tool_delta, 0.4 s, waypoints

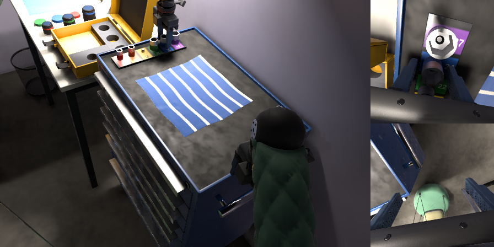R 192 589 327, 0 100 0, 35 0 -94, 110. L -20 691 1041, 0 100 0, 55 0 -83, 51. Base. Camera 1688, 7 75 66, 100 -9 0

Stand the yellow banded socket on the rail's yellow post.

R500500500 L503513456500500500500 B500500500
